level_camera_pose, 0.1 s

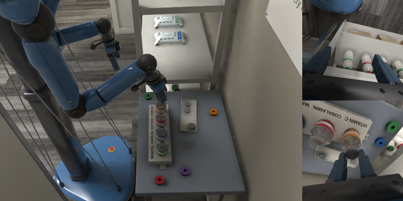R 10 838 804, 23 96 13, -50 1 86, 29. L -222 869 1108, 15 99 1, -4 0 100, 94. Base. Camera 962, -3 73 68, 100 4 0
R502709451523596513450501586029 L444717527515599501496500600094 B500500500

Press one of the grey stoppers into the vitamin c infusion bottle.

R503714451521597512450500586001 L445717527515599501496500600094
